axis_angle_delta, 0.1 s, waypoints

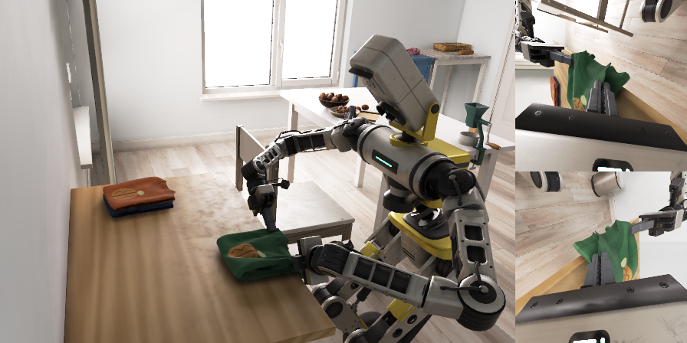R 407 -88 31, 0 83 -56, 0 56 83, 4. L 404 81 33, -1 -83 -56, 1 56 -83, 4. Base. Camera 859 933 710, -33 -85 -41, -94 35 3

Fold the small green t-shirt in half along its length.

right position: 0.2 -0.1 0.2; rotation: -0.38 0.39 -0.84 0.5; gripper: 0.1
left position: 0.2 -0.1 0.2; rotation: -0.94 0.22 0.26 0.5; gripper: 0.0
base: 0.0 0.0 0.0
